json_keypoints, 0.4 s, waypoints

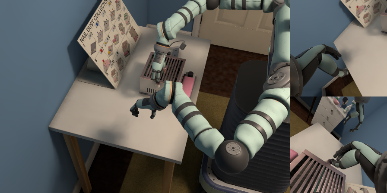R 514 90 146, 0 1 -100, 16 99 1, 8, tips 13 28 104, 20 49 106, 5 49 105. L 511 305 169, -1 0 -100, -100 -2 1, 45, tips 13 -11 105, 20 -68 106, 6 -68 105. Base. Camera 324 983 1166, 16 -60 -78, -96 -27 1
{"right": {"points": [513.7, 88.7, 266.0, 511.4, 76.0, 145.8, 515.9, 103.5, 146.1], "thumb": [12.9, 28.3, 104.4], "index": [19.8, 48.6, 105.7], "middle": [5.0, 48.9, 105.4]}, "left": {"points": [512.4, 305.9, 289.2, 479.1, 304.7, 169.5, 543.7, 305.9, 169.0], "thumb": [12.9, -10.7, 104.6], "index": [19.6, -67.9, 105.7], "middle": [5.9, -67.9, 105.5]}, "base": [0.0, 0.0, 0.000]}

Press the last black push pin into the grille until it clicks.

{"right": {"points": [513.7, 88.8, 265.9, 511.9, 78.6, 145.8, 515.5, 101.0, 146.0], "thumb": [12.9, 30.4, 104.4], "index": [19.8, 46.9, 105.8], "middle": [5.0, 46.7, 105.5]}, "left": {"points": [512.4, 305.9, 289.2, 478.9, 304.8, 169.5, 543.9, 306.1, 168.9], "thumb": [12.9, -10.1, 104.6], "middle": [5.8, -67.9, 105.4]}, "base": [0.1, 0.0, 0.000]}
